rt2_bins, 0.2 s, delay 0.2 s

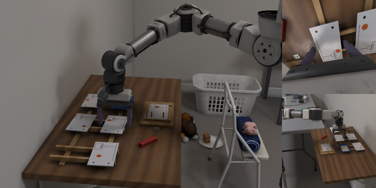R 707 212 30, 0 1 -100, 95 32 0, 90. Base. Camera 134 1143 604, 41 -82 -39, -89 -46 1

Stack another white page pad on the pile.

0 127 127 135 128 128 128 89 128 128 128
